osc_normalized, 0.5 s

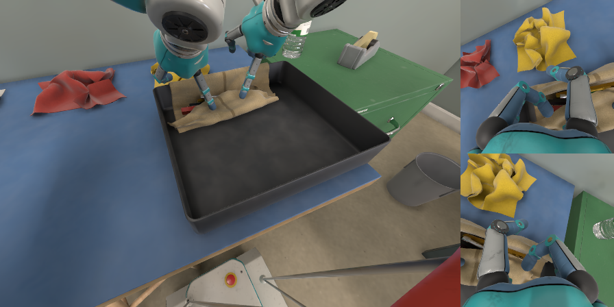R 511 -247 87, 75 0 -66, -27 -91 -31, 43, tips 0 -28 123, -17 0 79, 0 28 123, -98 0 107. L 512 -97 82, 75 -2 -66, 24 -93 30, 43, tips 0 28 123, -18 0 79, 0 -28 123, -99 0 106. Base. Head -26 52. Camera 144 -33 254, 56 -27 -78, -44 -90 0

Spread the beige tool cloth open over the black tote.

[0.037, 0.003, 0.006, 0.000, 0.000, 0.000, 0.33, 0.000, 0.000, 0.000, 0.000, 0.000, 0.000, 0.000, 0.000, 0.000, 0.000, 0.000, 0.000, 0.041, 0.000, 0.004, 0.000, 0.000, 0.000, 0.31, 0.000, 0.000, 0.000, 0.000, 0.000, 0.000, 0.000, 0.000, 0.000, 0.000, 0.000, 0.000, 0.000, 0.000, 0.000, 0.000, 0.000]
